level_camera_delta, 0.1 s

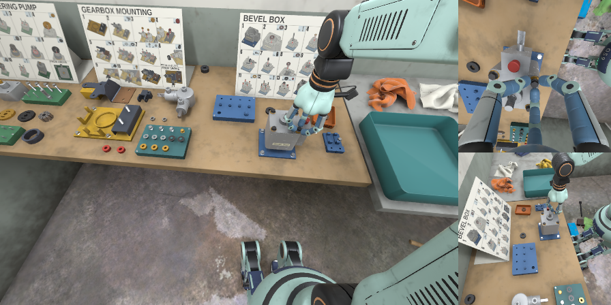R 210 414 349, 0 100 0, -43 0 -90, 16, tips 0 -16 147, 14 8 147, -13 8 146. Camera 560, 0 85 53, 100 0 0

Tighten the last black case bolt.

R500500500500501500497t500502500i498499500m502498500
